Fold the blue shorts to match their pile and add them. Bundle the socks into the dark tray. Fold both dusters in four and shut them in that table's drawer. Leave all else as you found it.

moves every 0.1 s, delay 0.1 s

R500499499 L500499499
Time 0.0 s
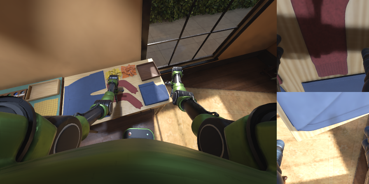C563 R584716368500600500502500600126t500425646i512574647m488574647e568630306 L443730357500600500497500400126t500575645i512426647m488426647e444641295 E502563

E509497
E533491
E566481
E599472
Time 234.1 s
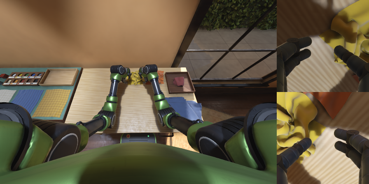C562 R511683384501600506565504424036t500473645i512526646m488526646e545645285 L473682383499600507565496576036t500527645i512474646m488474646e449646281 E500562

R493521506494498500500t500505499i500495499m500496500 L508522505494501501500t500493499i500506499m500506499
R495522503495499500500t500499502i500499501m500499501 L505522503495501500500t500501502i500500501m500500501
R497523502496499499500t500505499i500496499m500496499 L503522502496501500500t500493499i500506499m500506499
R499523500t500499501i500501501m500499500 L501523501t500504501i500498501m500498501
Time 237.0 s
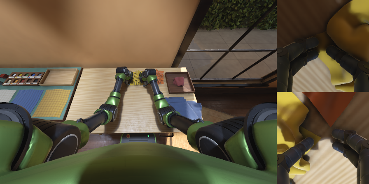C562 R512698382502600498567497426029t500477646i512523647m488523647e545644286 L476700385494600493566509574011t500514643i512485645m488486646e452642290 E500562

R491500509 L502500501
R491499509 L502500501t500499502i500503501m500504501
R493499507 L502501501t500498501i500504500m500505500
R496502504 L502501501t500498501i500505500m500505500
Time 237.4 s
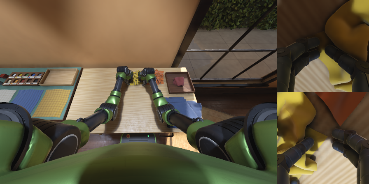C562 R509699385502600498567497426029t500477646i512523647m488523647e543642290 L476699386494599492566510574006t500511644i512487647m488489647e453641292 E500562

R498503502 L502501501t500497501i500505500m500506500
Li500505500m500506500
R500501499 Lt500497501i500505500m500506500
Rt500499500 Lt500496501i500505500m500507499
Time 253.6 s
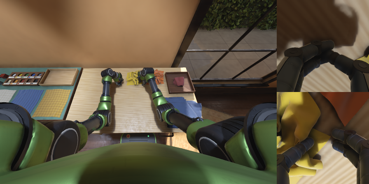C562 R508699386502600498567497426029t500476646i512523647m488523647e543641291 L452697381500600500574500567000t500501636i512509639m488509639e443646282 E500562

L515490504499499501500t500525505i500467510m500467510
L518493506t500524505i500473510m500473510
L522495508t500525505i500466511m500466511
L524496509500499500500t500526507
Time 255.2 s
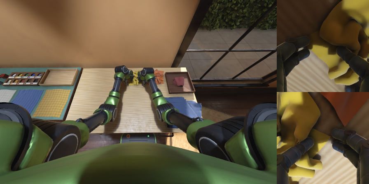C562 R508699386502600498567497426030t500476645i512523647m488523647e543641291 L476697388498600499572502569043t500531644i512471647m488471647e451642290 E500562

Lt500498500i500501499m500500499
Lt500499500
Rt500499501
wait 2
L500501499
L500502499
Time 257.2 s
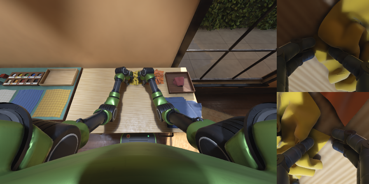C562 R508699386502600498567497426029t500476646i512523647m488523647e543641291 L476700388499600499572502569012t500512640i512483644m488483644e451642290 E500562

L499499498t500514507i500492504m500492504
L499499498t500519511i500486507m500487507
L499499498t500516509i500489506m500489506
L499499498t500507504
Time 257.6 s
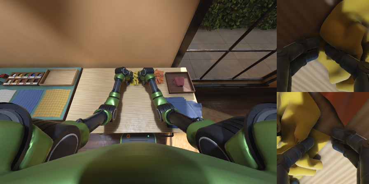C562 R508699386502600498567497426030t500476645i512523647m488523647e543641291 L476700387498600499572502569013t500515643i512484645m488484645e451642290 E500562

L498501498
L498501498t500494498i500505499m500505499
Lt500484493i500513495m500513495
L499501497t500475486i500520491m500521491
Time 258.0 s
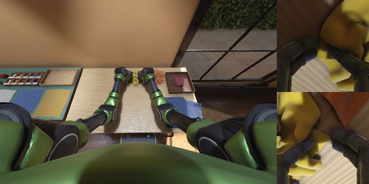C562 R508699386502600498567497426030t500476645i512523647m488523647e543641291 L475700387498600499572502569012t500515644i512485646m488485646e451642290 E500562

L499500498t500476487i500520491m500520491
Lt500488494i500512496m500512496
Lt500515509i500490506m500490506
Li500489505m500489505
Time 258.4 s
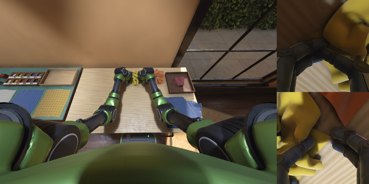C562 R508699386502600498567497426030t500476645i512523647m488523647e543641291 L475700386498600499572502569000t500500637i512496642m488497642e451643289 E500562

hold
Li500493502m500493502
Lt500505502i500495502m500495502
Lt500505501
Lt500506501i500496501m500496501
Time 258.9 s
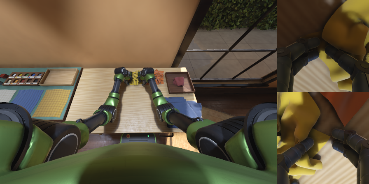C562 R508699386502600498567497426030t500476645i512523647m488523647e543641291 L475700387498600499572502569008t500512645i512487646m488487646e451643289 E500562

R500499499 L500500499t500506501m500496501
hold
Lt500504502i500497501
hold
Lm500498501
R500500499 L499501498t500504501i500498501m500497501
R500500497t500500501 L498502497499500501500i500499500
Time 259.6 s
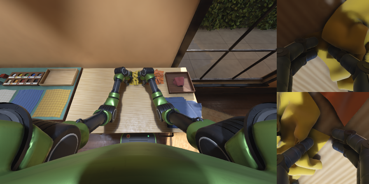C562 R508699386502600498567497426030t500476646i512523647m488523647e543641291 L475699387498600499572502569016t500517646i512484647m488484647e451643289 E500562

R500500495 L495503494i500500499
R500500491 L492503491m500498500
R500501488 L488504487
R500501486t500501500 L486504485m500500499
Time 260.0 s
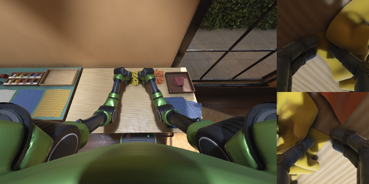C562 R508699385502600498567497426030t500476646i512523647m488523647e543642290 L473699385498600499572502569021t500520646i512484646m488482647e450643288 E500562

R499501486t500501499 L485504484t500499499m500502499
R499501485 L484504484t500498499
R499501485 L484504484t500497500m500502500
R499500485 L485503484t500499500
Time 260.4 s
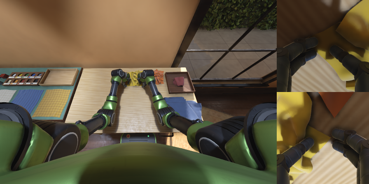C562 R508699380502600498567498426029t500477645i512523647m488523647e544644286 L469699381498600499572502569019t500520645i512484646m488483647e448646283 E500562

R499500485 L485503484t500491497i500506498m500507498
R499500485 L485503483t500484494i500512496m500512496
R499500485 L486502484t500485494i500512496
R498500485 L486501484t500492497i500507498
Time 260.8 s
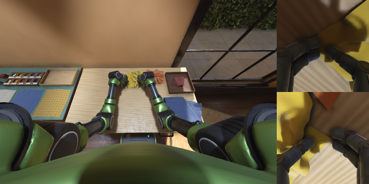C562 R508699375502600498567497426029t500477645i512523647m488523647e544646281 L464700376498600499572502569001t500509642i512491644m488491644e447647278 E500562

R498500485 L487500485499500500500t500500501i500501501m500501500
R497500485t500499500 L488500484t500504503i500498502m500499501
R497500484 L488499485t500505503i500497502m500498502
R496500485 L487500485i500497502
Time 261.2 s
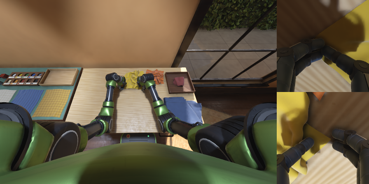C562 R507699370502600498567497426029t500477645i512523647m488523647e545648277 L459700371498600498572503569000t500507642i512494644m488493644e446649274 E500562

R496500485 L488500485t500503502m500498502
R496500485 L488501484t500503501i500497501m500498501
R495500484 L488501483t500502501i500498501
R495500484 L488501483
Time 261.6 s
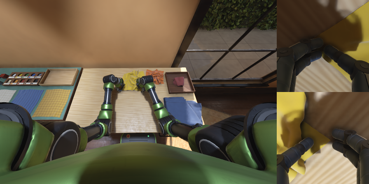C561 R505699365502600498567497426030t500476645i512523647m488523647e546649273 L455700366498600498572503569002t500511644i512492645m488492645e445650269 E500562

R495500485t500500501 L489501484t500501501m500498501
R496500488 L491501487i500498501
R497500491 L494502491t500501501
L497502494
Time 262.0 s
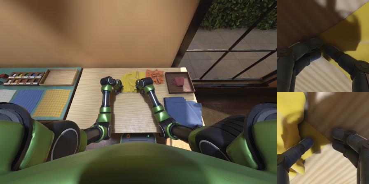C561 R504699361502600498567497426030t500476646i512523647m488523647e546650269 L452700361498600498572503569004t500512644i512491646m488490646e444651265 E500562

hold
R500501499
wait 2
R502501497 L499502496
R505501494 L498502493
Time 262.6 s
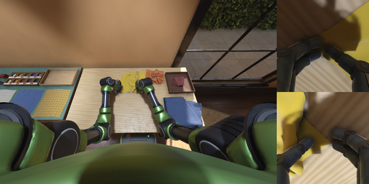C561 R503699360502600498567497426030t500476646i512523647m488523647e547650268 L451700361498600498572503569005t500512645i512490646m488490646e444652264 E500562

R508501490t500500499 L497502490
R511501486 L497502486
R513501484 L496502484
R514500484 L496502484
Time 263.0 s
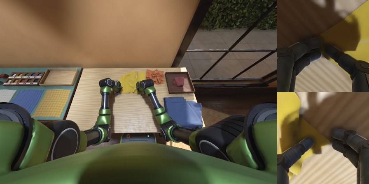C561 R506699357502600498567497426030t500476645i512523647m488523647e548651265 L450700358498600498572503569005t500512645i512490646m488490646e444652261 E500562

R513500484 L496502484
R513500485 L496502484
R511500487 L496502486
R509500489t500500501 L497502489
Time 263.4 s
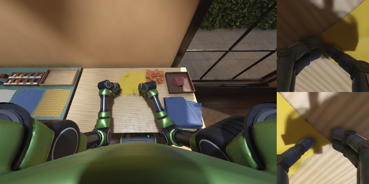C561 R510700352502600498567497426030t500476645i512523647m488523647e551652260 L449700353498600498572503569005t500512645i512490646m488490646e444653256 E500562

L498502493
hold
hold
Rt500501500
hold
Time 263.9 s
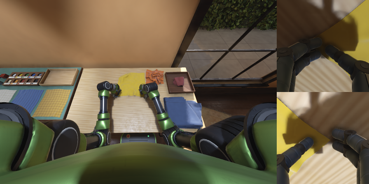C561 R512699350502600498567497426030t500476646i512523647m488523647e552652257 L448700351498600498572503569005t500512645i512490646m488490646e444653254 E500562

hold
R500499499t500500499i500501500m500501500 L500500498
R500496499t500498500i500503500m500503500 L500497498t500502500i500498500m500498500
R500493499t500497500 L500494499t500506501i500494501m500493501
R500490500t500496500i500504500m500504500 L501491499t500504500m500495500
R498491500501500501500t500496500i500504500m500503500 L501491500501500500500t500512500i500487500m500487500
R496492501t500496500m500503500 L501492501501500499500t500503500i500496500m500496500
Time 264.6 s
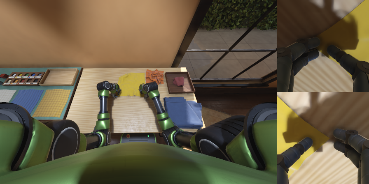C561 R512698350502600498567497426035t500474645i512525647m488526647e552652257 L448698350498600498572503569013t500516645i512486647m488486647e444653254 E500562

R492493503502500501500t500495500i500505500m500505500 L500494502501500499500t500510500i500489500m500489500
R490493504502500501500i500503500m500504500 L500495503502500498500t500503500i500496500m500496500
R489495505t500494500i500505500m500506500 L500496504t500512500i500488500m500488500
R489496505501500502500t500497500m500503500 L500497503502500498500t500503500i500497500m500497500
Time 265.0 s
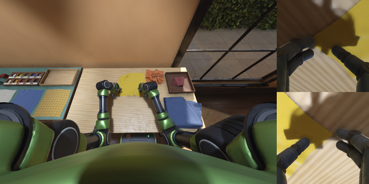C561 R510695351501600500567499426045t500469645i512530647m488530647e551652258 L448696351499600499572501569031t500525645i512477647m488477647e444653254 E500562

R492499503501500502500t500496500i500505500m500504500 L501498502t500510500i500490500m500490500
R496501501 L501500501t500507500i500493500m500493500
R498504499 L501502500i500493500
R500505499501500500500i500501500 L500504499
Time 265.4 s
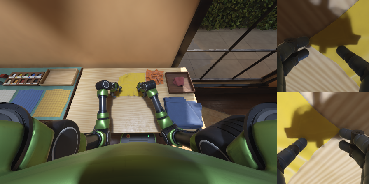C561 R507695352499600501567501426053t500465645i512535647m488534647e551652259 L448696352501600501572499569048t500533645i512468647m488468647e444653255 E500562

R500504499 L500503499
hold
hold
hold
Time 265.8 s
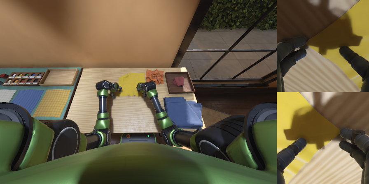C561 R507696352499600501567502426054t500464645i512535647m488535647e551652259 L448697352501600501572499569054t500536645i512465647m488465647e444653255 E500562

R501501500 L501501499
R501503500 L502502499
R502505501500499500500 L502504499
R502506501 L502505499
R501507501500499500500 L502506499
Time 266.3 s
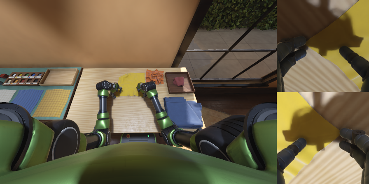C561 R507697353499600501567502426054t500464645i512535647m488535647e551652259 L449698352501600501572499569054t500536645i512465647m488465647e444653255 E500562

R501507501500499500500 L502507499
R501506500 L501506499
R501505499 L500505499
hold
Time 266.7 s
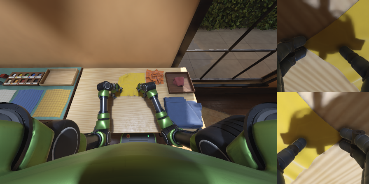C561 R507700353499600501568501427054t500464645i512535647m488535647e551652259 L449700353501600501572499569054t500536645i512465647m488465647e444653254 E500562

Rm500501500 Lm500499500
hold
R500503499
Ri500501500m500502500 L500503499
L500503499501500499500
hold
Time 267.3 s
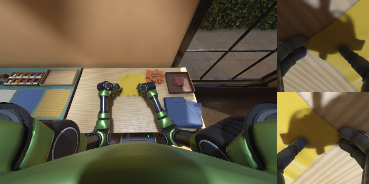C561 R507700354500600501568501427054t500464645i512535646m488535646e550652260 L449700353500600501572499569054t500536645i512465646m488465646e444653255 E500562

Lm500499501
Rm500502501
Rt500502500i500499501m500499501 Lt500497500i500502500m500501500
Rt500511498i500492499m500493499 Lt500489498i500508499m500508499
Rt500520496i500485498m500486498 Lt500480495i500515497m500515497
Rt500523493i500481496m500481496 Lt500476493i500520496m500520496
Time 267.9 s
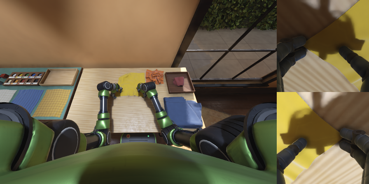C561 R507700354500600501568501427052t500466645i512535646m488535646e550652260 L449700353501600501572499569052t500534645i512465646m488465646e444653255 E500562

Rt500521493i500481496m500481496 Lt500486497i500514498m500514498
Rt500510497i500488498m500488498 Lt500498501i500506501m500505501
Rt500501502i500496501m500496501 Lt500506504i500499502m500499502
Rt500495504i500501502m500501502 Li500498502m500498502
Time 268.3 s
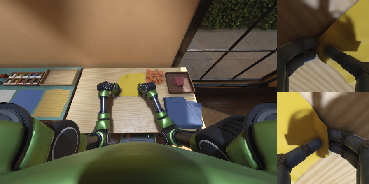C561 R507701353499600501568501427007t500491638i512515642m488515642e551652259 L449700353501600501572499569015t500514641i512482643m488482643e444653254 E500562

Rt500495504i500502502m500502502 Li500498502m500498502
Rt500495503i500503502m500503502 Lt500503502i500498502m500498502
Rt500491503i500507502m500507502 Lt500506502i500494502m500494502
Rt500486503i500512502m500512502 Lt500510502i500491502m500491502
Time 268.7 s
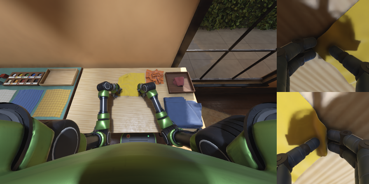C561 R507700353499600501568502427012t500486643i512515644m488515644e551652259 L449700353501600501572498569020t500519644i512482645m488482645e444653254 E500562

Rt500486502i500513502m500513502 Lt500511501i500490501m500489501
Rt500487502i500512502m500512502 Lt500510501i500490501m500489501
Rt500490501i500510501m500510501 Lt500508501i500490501m500490501
Rt500492501i500508501m500509501 Li500491501m500491501
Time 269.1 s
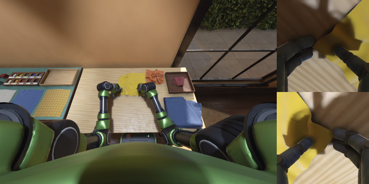C561 R507700353499600502568502427036t500473645i512525646m488525646e551652260 L449700353501600502572498569036t500528645i512476646m488475646e444653254 E500562

Rt500495500i500507501 Li500492501
Rt500503499i500499500m500499500 Lt500498500i500500501m500500501
Rt500515496i500490498m500489498 Lt500487497i500509499m500509499
Rt500527491i500480495m500480495 Lt500476492i500519496m500518496
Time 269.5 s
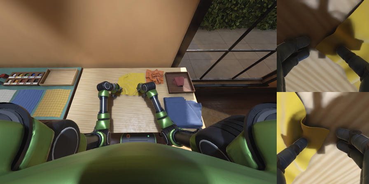C561 R507700353499600501568502427046t500466646i512529646m488530646e551652260 L449700353501600502572498569044t500531646i512471646m488470646e444653254 E500562

Rt500533486i500474491m500473491 Lt500469486i500526492m500526492
R500501500t500493503i500505502m500505502 Lt500507503i500496502m500496502
Li500487504
Rt500475509i500518506m500519506 Lt500522508
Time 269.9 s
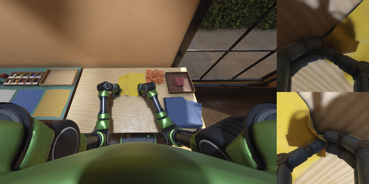C562 R507701353499600501568501427000t500494637i512510641m488510641e551652259 L449701352501600501572498569000t500506637i512490642m488489642e444653254 E500562

Rt500488503i500511503 Li500488503m500488503
Rt500494502i500508502m500508502 Lt500507501i500491501m500491501
Rt500497501m500507502 Lt500505501i500492501m500492501
Rt500503499i500499500m500499500 Lt500499500i500500501m500500501
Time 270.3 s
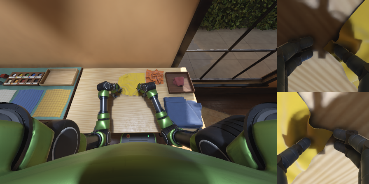C561 R507700354499600502568502427037t500471645i512525646m488526646e550652260 L449700353501600502572498569035t500528645i512476646m488476646e444653255 E500562

Rt500512496i500491498m500492498 Lt500491498i500507499m500507499
Rt500519494i500485496m500486496 Lt500482495i500514497m500514497
Rt500518494i500485496m500485496 Lt500475490i500521494m500521494
Rt500513496i500488497m500488497 Lt500484494i500514496m500514496
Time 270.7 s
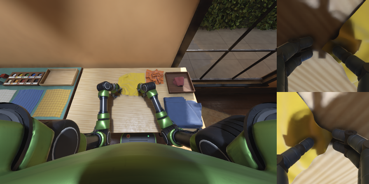C561 R507700353499600501568501427023t500480643i512520645m488521645e551652260 L449700353501600501572498569026t500521644i512478645m488479645e444653255 E500562

Rt500489504i500509503m500508503 Lt500511504i500492503m500491503
Rt500486506i500511504m500511504 Lm500486505
Rt500488506i500510504m500509504 Lt500514506i500489504m500489504
Ri500506503m500506503 Lt500507503i500493503m500493503
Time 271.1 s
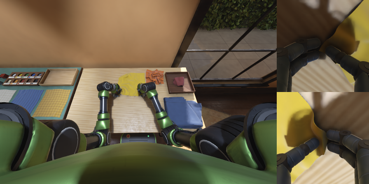C561 R507700353499600501568502427018t500482643i512516645m488517645e551652259 L449700353501600501572498569015t500517643i512484644m488484644e444653254 E500562

Rt500500501i500501501m500500501 Lt500501502i500499502m500498502
Rt500509497i500493498m500494498 Lt500496499i500503499m500503499
Rt500518493i500486496m500486496 Lt500485495i500511497m500511497
Rt500518492i500485495m500485495 Lt500479491i500517494m500517494
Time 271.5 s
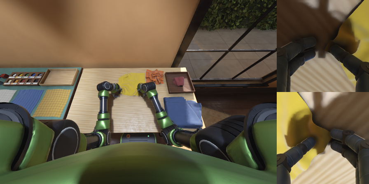C561 R507700354499600502568502427022t500480645i512520646m488520646e550652260 L449700353501600502572498569023t500521645i512481646m488481646e444653254 E500562

Rt500509497i500491498m500492498 Lt500485494i500513496m500512496
Rt500500501i500498500m500498500 Lt500511505i500492503m500491503
Rt500496503i500501502m500502502 Lm500487505
Rt500495503i500502502m500502502 Lt500515506
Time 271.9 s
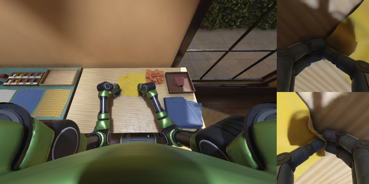C562 R507700353499600501568501427000t500494640i512508643m488509643e551652259 L449701352501600501572498569000t500505639i512493643m488493643e444653254 E500562

Rt500495503 Lt500510503i500491502m500492502
Ri500503501m500502501 Lt500508502i500494502m500494502
Ri500503501m500503501
Rt500497501 Lt500506502i500496502m500495502
